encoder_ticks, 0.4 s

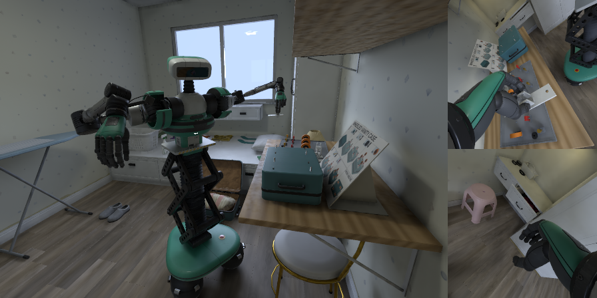R joints 132 98 -106 115 -114 87 -131, 422 -489 1116, 1 1 -100, 82 -57 0, 42, tips 15 18 125, 21 75 125, 4 76 125, -12 76 122, -28 78 109. L joints 95 121 -72 74 123 -109 -86, 149 652 1113, 0 1 -100, -64 77 1, 20, tips 15 -28 124, 23 -63 126, 6 -63 125, -10 -42 56, -22 -41 51. Torso joints 286. Base. Camera 1100 -641 1336, -74 60 -30, 64 77 -4
3553,3167,836,3361,748,3034,558,42,15,18,125,21,75,125,4,76,125,-12,76,122,-28,78,109,3133,3427,1225,2889,3447,813,1069,20,15,-28,124,23,-63,126,6,-63,125,-10,-42,56,-22,-41,51,286,0,0,2048

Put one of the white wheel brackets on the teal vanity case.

3553,3168,837,3362,748,3035,558,42,15,19,124,21,75,125,4,76,125,-12,76,122,-28,78,109,3083,3376,1232,2947,3475,934,1188,5,19,-56,114,21,-47,120,5,-51,119,-11,-42,56,-21,-41,51,286,0,0,2048
